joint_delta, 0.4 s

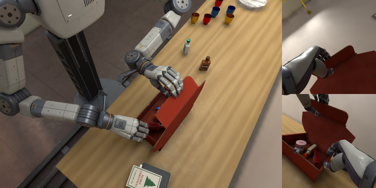R joints 3 31 -21 109 39 -36 9, 531 -130 99, 28 42 -86, 87 27 42, 30, tips 15 24 124, 21 69 125, 4 70 125, -12 70 122, -28 72 109. L joints 59 24 -101 107 -51 -86 103, 573 -6 249, 92 -11 -39, -38 6 -92, 34, tips 15 -24 124, 21 -72 124, 4 -73 124, -13 -73 122, -28 -71 110. Torso joints 739. Base. Camera 705 -334 823, -33 39 -86, 76 65 0

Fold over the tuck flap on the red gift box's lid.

R528519525534530422544515t497488501i500500500m500500500r500500500l500500500 L547560577650728506404496t500499500i500503501m500502501r501502500l500499499 B500500500
